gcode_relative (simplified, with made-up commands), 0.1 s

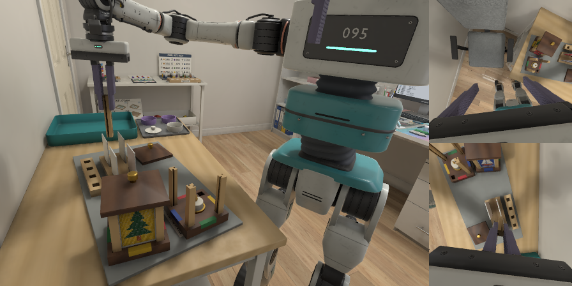R 424 -526 238, 1 -1 -100, 70 -71 2, 15. L 437 60 442, 0 0 -100, 0 -100 0, 128. Base. Camera 785 76 428, -76 -50 -40, -57 82 7

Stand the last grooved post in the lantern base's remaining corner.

T1 G91 G1 X-6.9 Y26.3 Z0.2 A0.0 B0.0 C-5.9 S0.0
